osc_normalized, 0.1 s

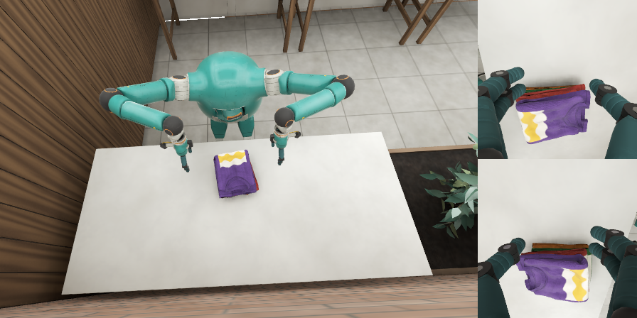R 450 -191 1005, 11 -1 -99, -99 -7 -11, 81, tips 0 -50 146, 12 49 147, -12 48 147. L 440 213 1002, 11 -1 -99, 99 6 11, 81, tips 0 50 145, 12 -49 147, -12 -49 147. Base. Camera 922 54 1963, -43 -1 -90, 4 100 -4

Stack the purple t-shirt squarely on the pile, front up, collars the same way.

[-0.060, -0.060, 0.011, 0.002, -0.016, -0.007, -0.42, 0.000, -0.008, 0.000, 0.000, 0.007, 0.000, 0.000, 0.007, 0.000, -0.056, 0.049, 0.008, 0.000, -0.017, -0.006, -0.41, 0.000, 0.006, 0.000, 0.000, -0.006, 0.000, 0.000, -0.006, 0.000, 0.000, 0.000, 0.000]
